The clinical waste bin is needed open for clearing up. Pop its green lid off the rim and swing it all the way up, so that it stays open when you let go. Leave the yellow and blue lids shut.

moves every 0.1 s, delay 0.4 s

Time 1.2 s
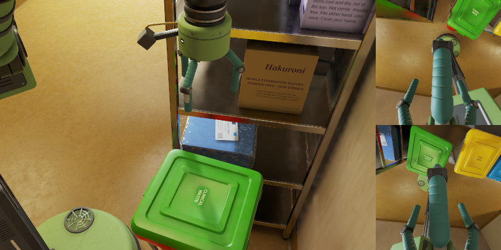C545 R505595369500600500555500417102e453520326 L461582457500600500555500416102e410542503

hold
R503510505504500500500
R508524512510500500500
R512541520516500500500
R514551524520500500500
R512556526522501500500e521544480
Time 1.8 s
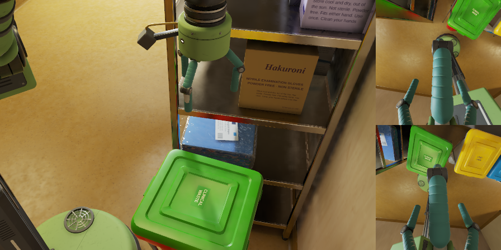C545 R505595369500600500555500417102e453520326 L461582457500600500555500416102e410542503

R508558526523502500500e518548479
R503558525523503499500e514552479
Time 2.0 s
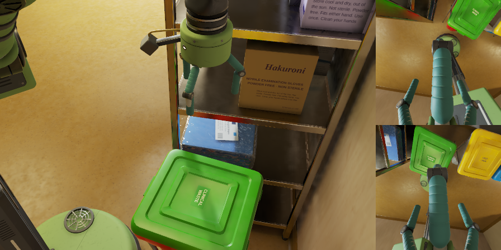C545 R506600372500600507555505417102e455522325 L460582457500600500555500416102e410542503

R499559524523504499500e509557477
R494559523523506498500e505557480
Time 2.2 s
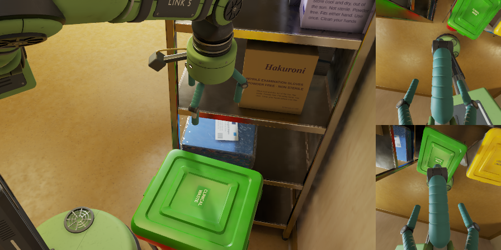C545 R509609376500598519555516418102e459529322 L461582457500600500555500416102e410542503

R491559522523507498500e501557482
R486559521522509498500
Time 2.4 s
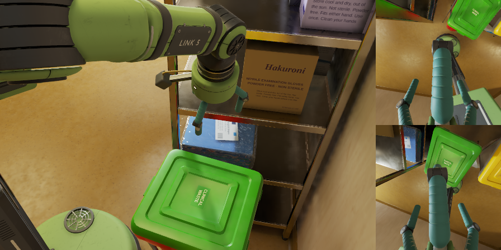C545 R510619381499595532554527420102e463537319 L461582457500600500555500416102e410542503

R483558520521511497500
R478557520519512496500
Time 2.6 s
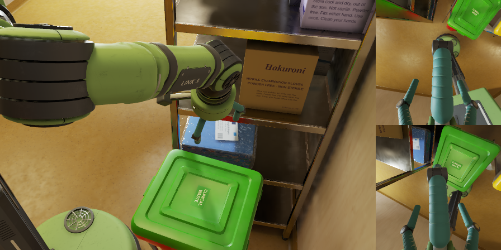C545 R510629385501590544552537423102e465546315 L461582457500600500555500416102e410542503

R473556519518514496500
R469555518516515496500
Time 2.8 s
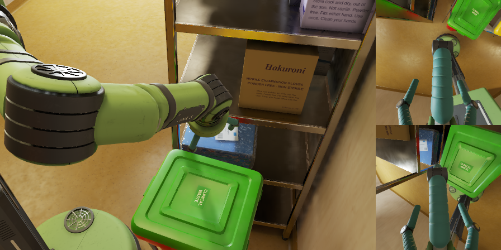C545 R508640388504583556549547427102e465556312 L461582457500600500555500416102e410542503

R466554516514517495500
R464551514511519494500
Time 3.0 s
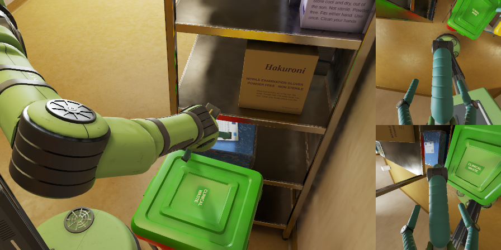C545 R505650392509575566545556430102e465566309 L461582457500600500555500416102e410542503

R461548514509520494500
R459545515506521493500
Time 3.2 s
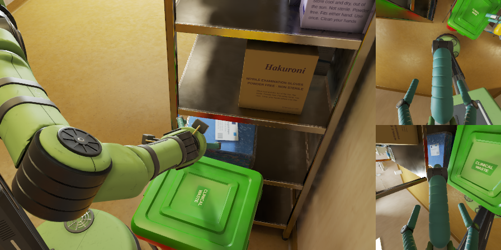C545 R501660396516567573541562434102e463575308 L461582457500600500555500416102e410542503

R458543515503521493500
R460539515500522493500e449561518
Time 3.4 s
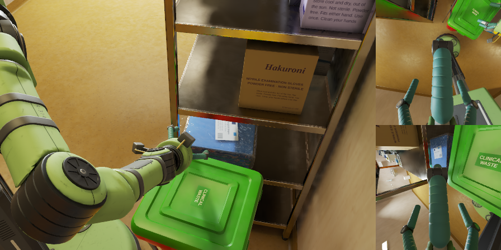C545 R495669398525560576536567435102e460586307 L461582457500600500555500416102e410542503

R463536514497522493500e445557524
R466532513495521493500
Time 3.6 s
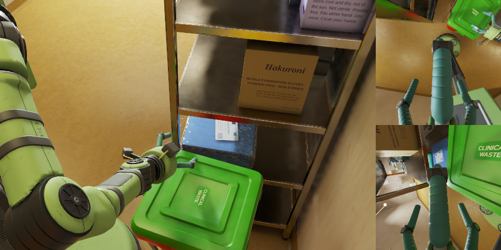C545 R488677401537555575531569435102e453598306 L461582457500600500555500416102e410542503

R470529511493521494500
R475527509491520494500
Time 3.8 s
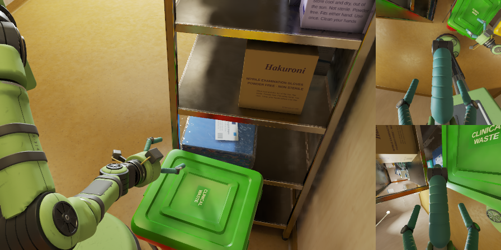C545 R481685403548552571525569432102e446609308 L461582457500600500555500416102e410542503

R480526507489520494500
R484526504488519495500
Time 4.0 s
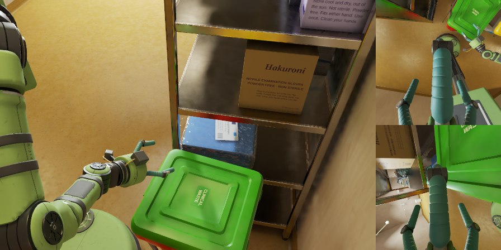C545 R474691406560550563519567428102e436620312 L461582457500600500555500416102e410542503

R486526500487518496500
R488524496487516498500
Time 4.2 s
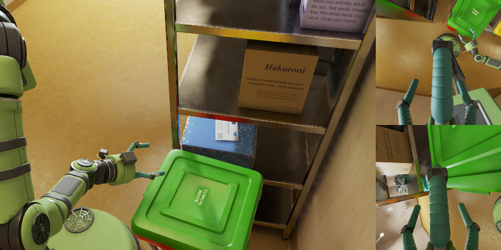C545 R469696408569550553512563424102e427628317 L461582457500600500555500416102e410542503

R489521494488513499500
R493515494491509500500
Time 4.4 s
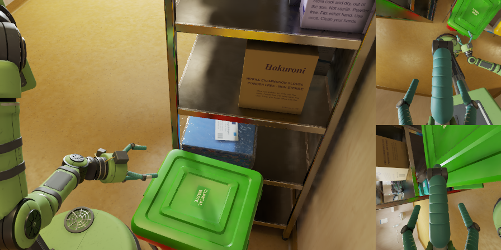C545 R467700408575550544507559420102e419634324 L461582457500600500555500416102e410542503

R496509496
hold
